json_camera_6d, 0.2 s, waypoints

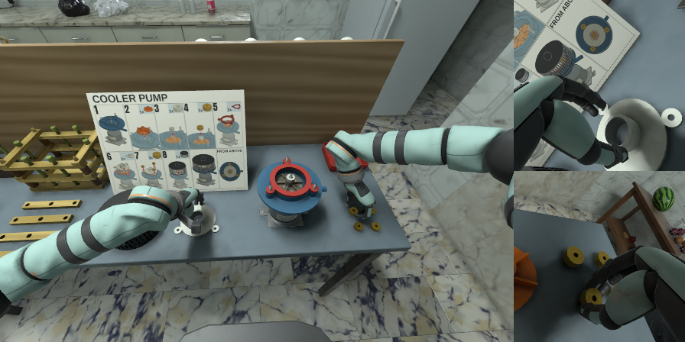R 285 113 607, -1 66 75, 59 61 -53, 16, tips 12 24 104, 21 52 105, 5 54 105. L -168 112 568, -1 65 76, -13 75 -65, 51, tips 13 -8 105, 20 -71 105, 5 -71 105. Base. Head -2 41. Camera 551, 1 -65 -76
{"right": {"position": [0.285, 0.113, 0.607], "rotation": [0.809, -0.439, 0.390, 0.587, 0.613, -0.529], "gripper": 0.016, "thumb": [0.012, 0.024, 0.104], "index": [0.021, 0.052, 0.105], "middle": [0.005, 0.054, 0.105]}, "left": {"position": [-0.168, 0.112, 0.568], "rotation": [0.991, 0.104, -0.080, -0.131, 0.749, -0.649], "gripper": 0.051, "thumb": [0.013, -0.008, 0.105], "index": [0.020, -0.071, 0.105], "middle": [0.005, -0.071, 0.105]}, "base": [0.000, 0.000, 0.000], "head": [-0.041, 0.717]}

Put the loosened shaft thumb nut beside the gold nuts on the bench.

{"right": {"position": [0.285, 0.113, 0.609], "rotation": [0.808, -0.444, 0.388, 0.590, 0.616, -0.522], "gripper": 0.015, "thumb": [0.012, 0.023, 0.104], "index": [0.021, 0.053, 0.105], "middle": [0.005, 0.055, 0.105]}, "left": {"position": [-0.169, 0.112, 0.567], "rotation": [0.991, 0.104, -0.080, -0.131, 0.749, -0.649], "gripper": 0.051, "thumb": [0.012, -0.007, 0.105], "index": [0.020, -0.071, 0.105], "middle": [0.005, -0.071, 0.105]}, "base": [0.000, 0.000, 0.000], "head": [-0.040, 0.717]}
